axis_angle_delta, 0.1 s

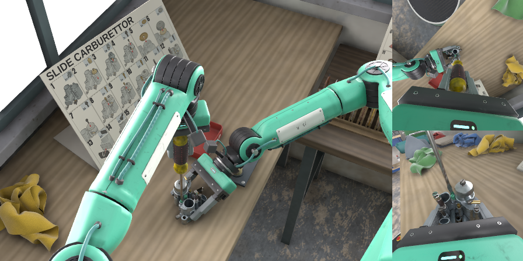R 561 -60 20, 26 85 -47, 96 -30 -1, 75. L 559 -47 247, 2 0 -100, 65 76 2, 31. Base. Camera 139 433 1053, 40 -51 -76, -79 -61 -1

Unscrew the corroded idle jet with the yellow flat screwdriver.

right position: 0.0 0.0 0.0; rotation: -0.32 -0.93 0.16 0.3; gripper: 6.5
left position: 0.0 0.1 -0.2; rotation: -0.94 0.34 -0.01 0.8; gripper: 0.0
base: 0.0 0.0 0.0
